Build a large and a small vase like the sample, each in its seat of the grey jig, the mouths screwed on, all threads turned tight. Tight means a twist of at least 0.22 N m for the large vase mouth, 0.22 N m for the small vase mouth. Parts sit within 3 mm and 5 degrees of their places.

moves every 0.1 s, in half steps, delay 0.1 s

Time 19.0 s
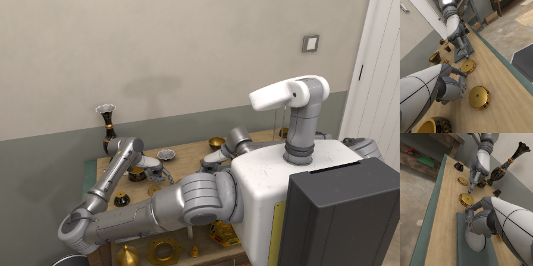C529 R509699502500600500402500519000t527584602i530615634m506544569r489541563e619665512 L450698497501600500410501456000t527415602i531381631m506457571r489459563e413666404

R504508499i501504497 L502508499
R504506499i501504497
Ri501504496
hold
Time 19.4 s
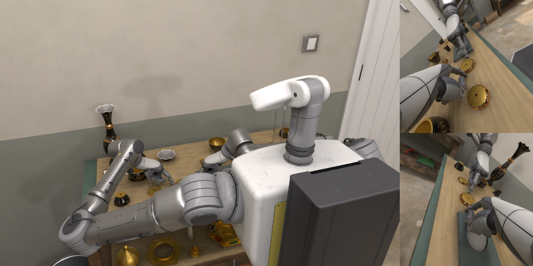C529 R509699502499600500402499519000t527584602i530616633m506544569r489541563e620666511 L450700497501600500410501456000t527415602i531381631m506457571r489459563e413667404

Ri501503496
R498498499i501502497 L506496498i499501500
R494494500i501503498 L510494499
R492492500i500501500 L510494499
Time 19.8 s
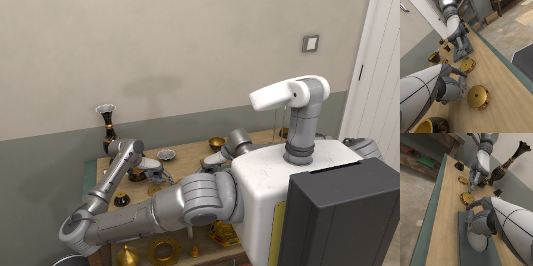C529 R508700502500600500402500519000t527584602i531620629m506544569r489541563e620666511 L450699497501600500410501456000t527415602i531382631m506457571r489459563e413667404

R494494500i500499502 L512496499
R493496498 L512498499
R493498498 L512498499
Ri500499501 Li501498499
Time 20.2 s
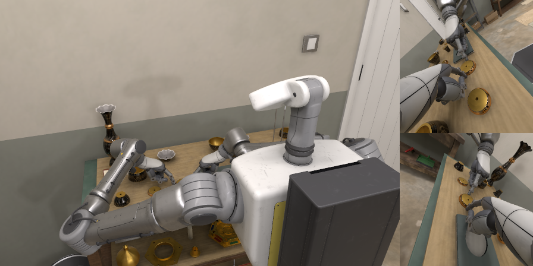C529 R506699502500600500402500519000t527584602i531617631m506544569r489541563e617665512 L452699497501600500410501456000t527415602i530384632m506457571r489459563e414667405

Ri500501500 Li502496499
L504498499
R502496499i500504499 L504496499i503495498
R502492499 L504490499i503494498
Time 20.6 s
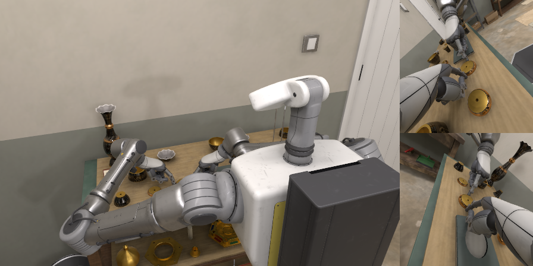C529 R506699502500600500402500519000t527584602i531615632m506544569r489541563e617665512 L453699497501600500410501456000t527415602i530385633m506457571r489459563e414667405

R499486498i501505498 L504486499i503494497
R499484498 L503484497i502493497
R499484498i501506498 L503486497i502493497
Ri501508497 L504490499i501493497
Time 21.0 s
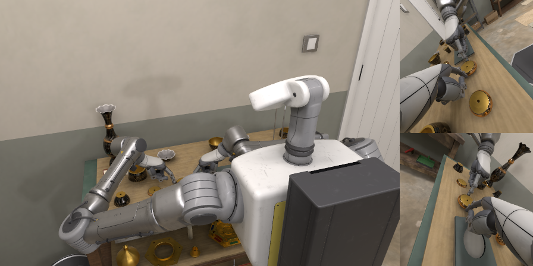C529 R506696502500600500402500519000t527584602i530614632m506544569r489541563e616664513 L453696497500600500410500456000t527415602i532384632m506457571r489459563e413666405

R501494498i501509497 Li501493497
Li501492497
Ri502509496 Li501493497
L504496499i501492497
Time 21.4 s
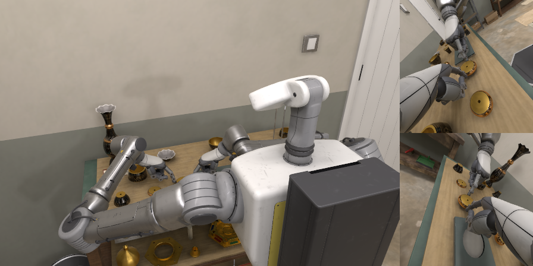C529 R506696502500600500402500519000t527584602i530615633m506544569r489541563e616663513 L453696497500600500410500456000t527415602i531384631m506457571r489459563e413666405

R500490500i502509496 L504490499
R500482500i502510496 L504482499
R502474501 L507474502i502492497
R504468507i502511496 L510470508i503491497
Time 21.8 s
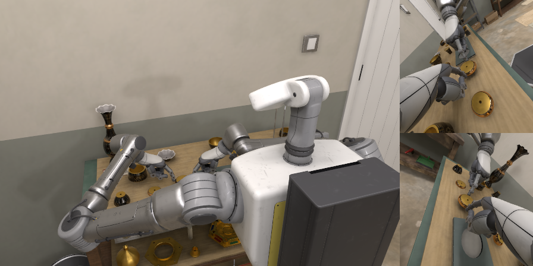C529 R506693502500600500402500519000t527584602i531617632m506544569r489541563e616662514 L453693497500600500410500456000t527415602i530384631m506457571r489459563e412664406

R512474520 L516476520
R519486532i502511495 L524488533i503489496
R526494543 L531494543
R528498550 L536496548i503489495
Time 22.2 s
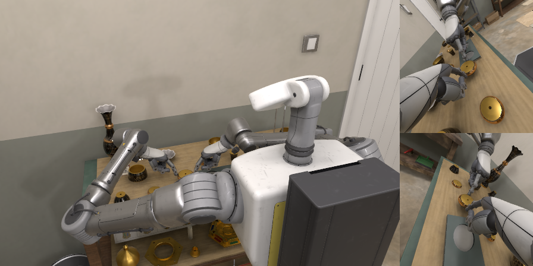C529 R509690507500600500402500519000t527584602i531617632m506544569r489541563e619659515 L456690502500600500410500456000t527415602i530383632m506457571r489459563e413664411

R531498554i503512495 L537496552
R531496554 L538498554
R531496554i503512495 L538498554i504489495
R531496554i502512494 L538498554i504488494
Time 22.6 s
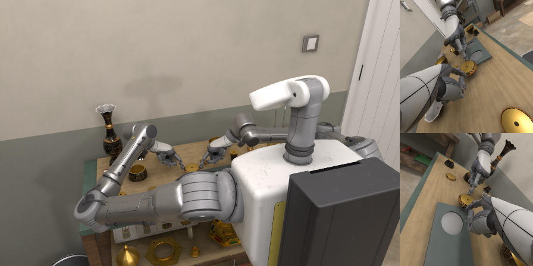C529 R516690519501600500402501519000t527584602i531618632m506544569r489541563e627656515 L462690514500600500410500456000t527415602i530383632m506457571r489459563e417665423

R531496554 L538496554
R529496552 L537496552i503488494
R525496547 L536496548i503488495
R524496541i502512494 L533498543
